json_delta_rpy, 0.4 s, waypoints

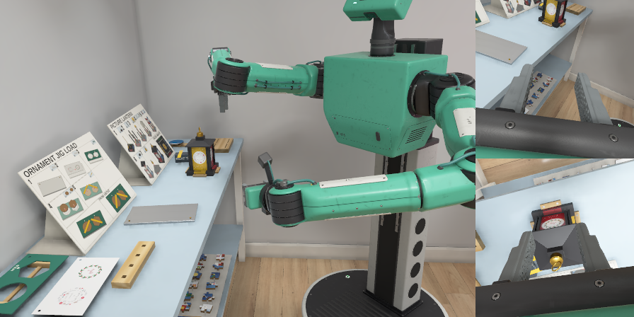R 302 -569 290, -1 0 -100, 71 70 -1, 46. L 609 61 231, -30 -93 -20, -95 31 0, 47. Base. Camera 1156 821 637, -52 -79 -33, -83 56 -5

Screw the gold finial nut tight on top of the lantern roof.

{"done": true}
